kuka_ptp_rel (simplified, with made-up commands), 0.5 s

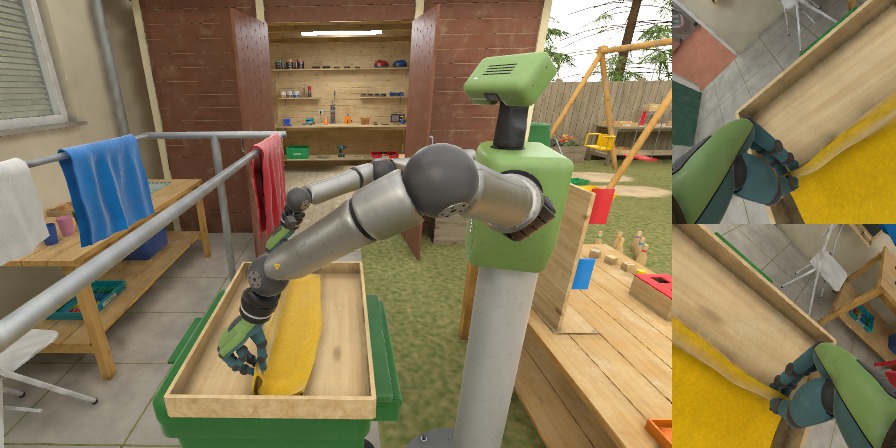R joints 85 0 -94 56 72 -68 45, 643 81 955, -25 -8 -96, 93 24 -26, 2, tips 16 33 125, 25 50 126, 8 50 125, -10 43 56, -22 42 51. L joints -48 124 13 89 103 -34 34, 535 487 956, -25 -7 -97, -93 -24 26, 2, tips 15 -31 125, 25 -47 125, 5 -49 125, -10 -43 56, -22 -41 51. Camera 217 979 1473, 26 -90 -36, -96 -27 -1

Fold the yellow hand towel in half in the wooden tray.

R: PTP_REL {A1 -2.36, A2 -4.68, A3 0.79, A4 -11.04, A5 0.74, A6 2.61, A7 -6.27}
R: GRIP(0.0)
L: PTP_REL {A1 -7.89, A2 1.69, A3 4.85, A4 -6.48, A5 3.60, A6 1.09, A7 -3.69}
L: GRIP(0.0)
